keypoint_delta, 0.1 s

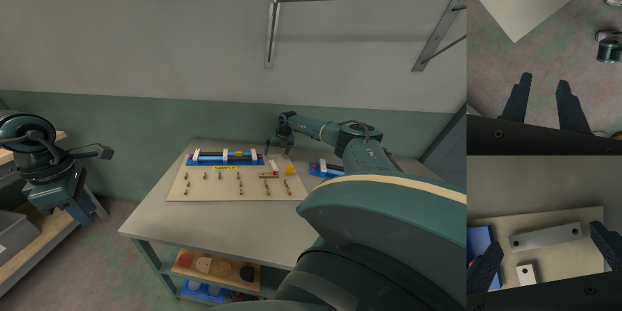R 224 446 679, -3 97 23, 99 0 12, 103. L -338 316 223, -1 100 0, 51 0 -86, 30. Base. Head -40 34. Camera 1286, 0 56 83, 100 0 0

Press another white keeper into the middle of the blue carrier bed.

R500515500 L500500500 B500500500 E500500
